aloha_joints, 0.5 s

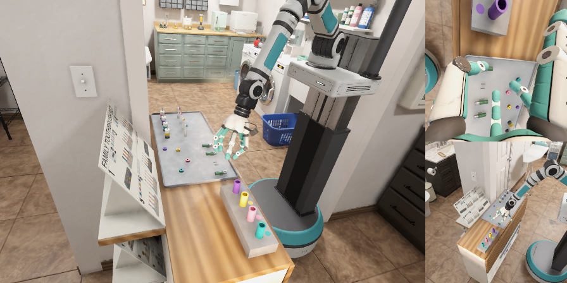R joints -21 50 99 17 8 53, 653 245 119, 36 18 -92, 65 -75 11, 57, tips 0 -36 147, 111 -36 131, 21 29 146, -22 30 147, -113 -37 129. Torso joints 870. Base. Camera 1023 910 632, -36 -77 -53, -93 37 9
[-0.375, 0.869, 1.725, 0.292, 0.137, 0.926, 0.36, 0.000, -0.036, 0.147, 0.111, -0.036, 0.131, 0.021, 0.029, 0.146, -0.022, 0.030, 0.147, -0.113, -0.037, 0.129, 0.870, 0.000, 0.000, 0.000]

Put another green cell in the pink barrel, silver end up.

[-0.227, 0.921, 1.605, 0.107, 0.473, 0.453, 0.36, 0.000, -0.036, 0.147, 0.114, -0.037, 0.128, 0.022, 0.029, 0.147, -0.022, 0.030, 0.147, -0.112, -0.036, 0.129, 0.870, 0.000, 0.000, 0.000]
